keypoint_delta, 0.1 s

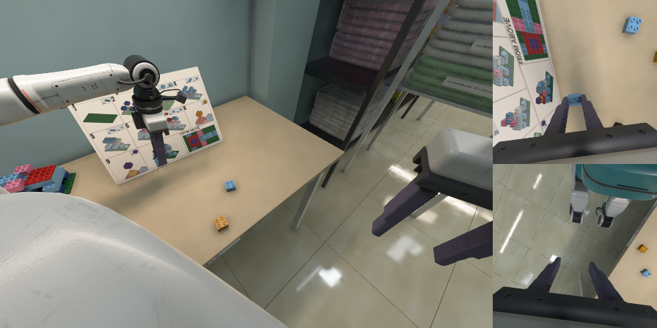R 244 271 102, 0 100 0, -87 0 50, 70. L -280 412 419, -14 99 -10, 58 0 -81, 30. Base. Head 30 47. Camera 504, 0 73 69, 100 0 0

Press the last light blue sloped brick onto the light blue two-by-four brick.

R500500500500500500500500500 L450491485494500506506500490 B500500500
